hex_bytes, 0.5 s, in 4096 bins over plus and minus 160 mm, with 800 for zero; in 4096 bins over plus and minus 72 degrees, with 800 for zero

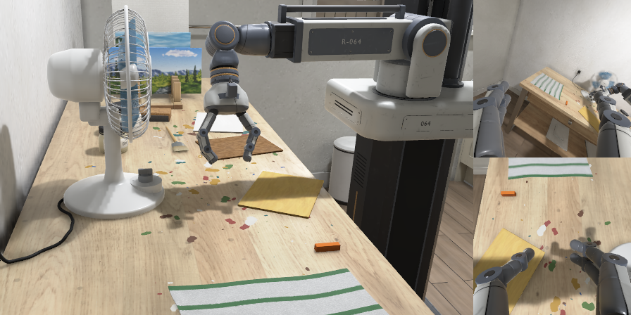R 0 359 952, 10 87 -48, -97 -2 -24, 54, tips 0 -36 145, 12 35 146, -12 35 146. L 693 138 719, -90 17 -40, -44 -41 80, 126, tips 0 75 145, 12 -74 147, -12 -74 147. Camera 476, 1 36 93, 100 -4 0

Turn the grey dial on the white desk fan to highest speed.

503A3A7B66918F297D912800800800800800800800800800800800800800800800000800800800800800800800800800
